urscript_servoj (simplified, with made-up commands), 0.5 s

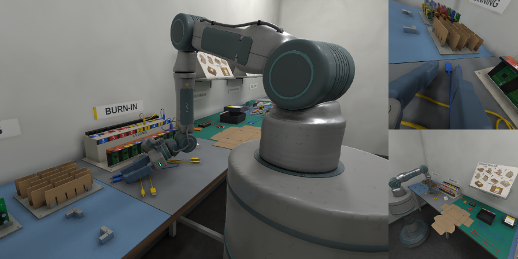R joints 20 67 113 106 66 -5, 573 32 821, 55 73 -40, 82 -57 8, 32. Torso joints 244. Base. Camera -19 468 1177, 54 -80 -27, -83 -56 0
servoj([0.3529, 1.1608, 1.9713, 1.8570, 1.1595, -0.0796])
rq_move(165)
set_torso([0.244])
set_base([0.000, 0.000, 0.0000])

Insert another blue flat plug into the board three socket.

servoj([0.3121, 1.1650, 1.9546, 1.8982, 1.1593, -0.0807])
set_base([0.000, 0.000, 0.0001])
